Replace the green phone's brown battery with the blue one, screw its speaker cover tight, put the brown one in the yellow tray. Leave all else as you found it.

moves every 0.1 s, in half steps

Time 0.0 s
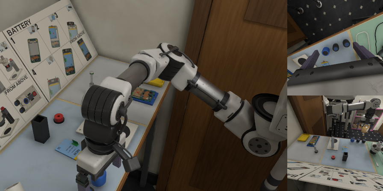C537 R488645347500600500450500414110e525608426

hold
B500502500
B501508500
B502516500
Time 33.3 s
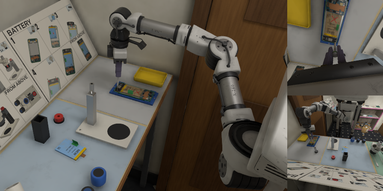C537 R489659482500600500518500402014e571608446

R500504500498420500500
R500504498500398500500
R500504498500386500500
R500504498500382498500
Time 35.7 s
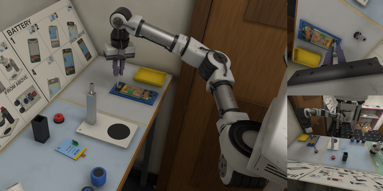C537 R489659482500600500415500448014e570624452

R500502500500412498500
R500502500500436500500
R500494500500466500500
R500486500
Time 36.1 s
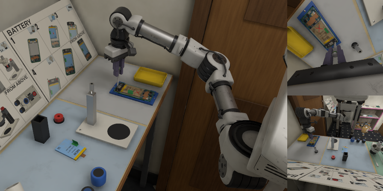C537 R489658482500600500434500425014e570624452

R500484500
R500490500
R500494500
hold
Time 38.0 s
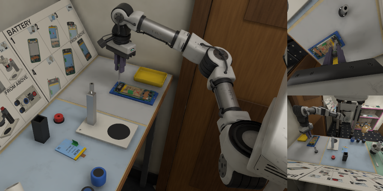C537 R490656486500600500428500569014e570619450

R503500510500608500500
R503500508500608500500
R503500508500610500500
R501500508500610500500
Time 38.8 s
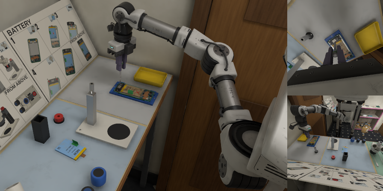C537 R491656489500600500572500570014e570614449

R503500508500608500500
R503500510502610500500
R503500510500610500500
R503500508500610500500
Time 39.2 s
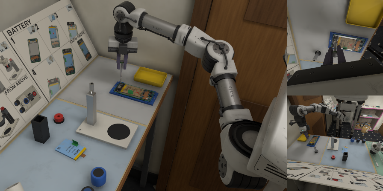C537 R492656491500600500600500497014e570612448

R503500508500610500500
R503500508500610500500
R503500508500610500500
R503500508500608500500e498502500
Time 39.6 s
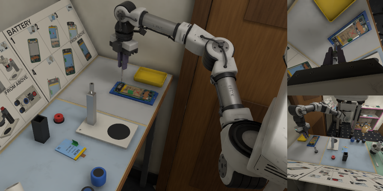C537 R492656493500600500567500426014e569609446

R503500508500608500500e498504502
R503502508500604500500e498496498
R503500508500582500500e496492497
R501498504500556500500e496494497
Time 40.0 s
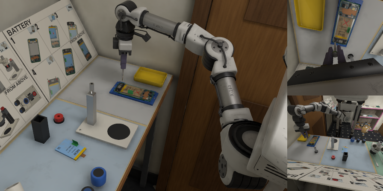C537 R493657494500600500507500400014e569609446

R500500502500530500500
hold
hold
R500500500500500500500
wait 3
R498508500
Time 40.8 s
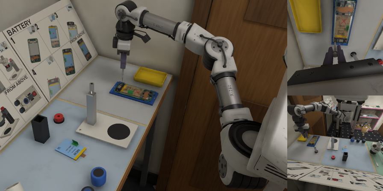C537 R493656494500600500498500400014e568608446

R498514500
R500516500
R500512500
R500508500
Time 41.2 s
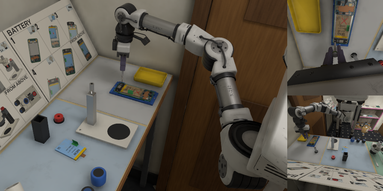C537 R493659494500600500498500400014e569609446

hold
hold
R500506502500476500500
R500504500500448500500
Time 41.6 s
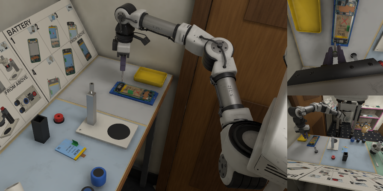C537 R493659494500600500504500400014e569609446

R500504500500420500500
R500504500500398500500
R500504500500386500500
R500504500500382500500
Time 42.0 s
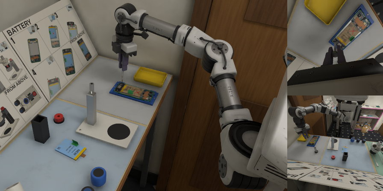C537 R493659494500600500566500425014e569612448

R500504502500382500500
R500504502498382500500
R500504502498384500500
R500504500500384502500
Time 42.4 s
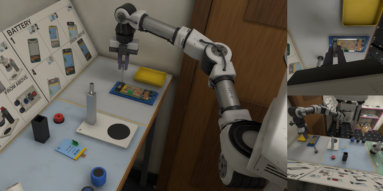C537 R493659494501600500600499501014e569615449

R500504500500382502500
R500504500500382500500
R498504500500382500500
R498504500498382500500
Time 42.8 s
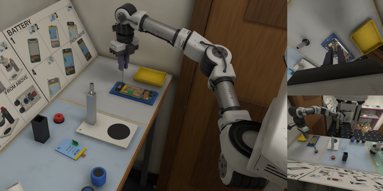C537 R493659494500600501565499576014e570617450

R500504502498384500500
R500504500498384500500
R500504500500382500500
R500504500500382500500
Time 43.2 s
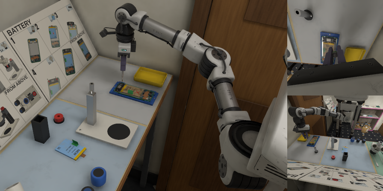C537 R493659494500600501476499597014e570620450

R500504500498382500500
R500504500498382500500
R498504500498384500500
R498504500498384500500
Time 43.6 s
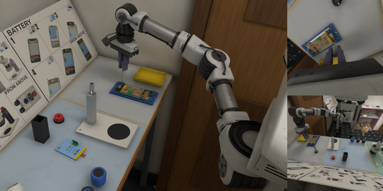C537 R493659494500600500417500555014e569621451

R498504500500382500500
R500502500500382500500
R500502500500384500500
R500502500498388500500
